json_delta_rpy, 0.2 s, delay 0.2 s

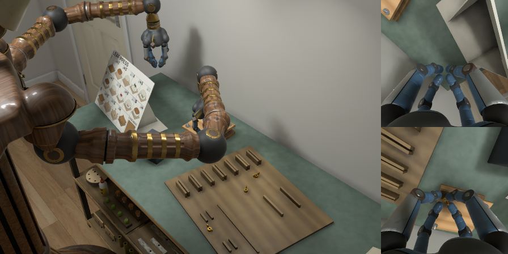R 744 -137 82, 0 0 -100, 43 90 0, 29, tips 0 -23 179, 18 0 177, 0 26 180, -18 0 177. L 804 284 238, 0 0 -100, -100 -8 0, 16, tips 0 18 179, 18 0 179, 0 -18 178, -18 0 179. Base. Camera -196 -1207 1193, 49 63 -60, 76 -65 -5

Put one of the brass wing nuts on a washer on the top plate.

{"right": {"grip": 0.18, "thumb": {"thumb_x": 0.0, "thumb_y": -2.3, "thumb_z": -0.1}, "index": {"index_x": 1.0, "index_y": 0.0, "index_z": 0.0}, "middle": {"middle_x": -0.1, "middle_y": 2.1, "middle_z": 0.4}, "ring": {"ring_x": -1.0, "ring_y": 0.0, "ring_z": 0.0}}}
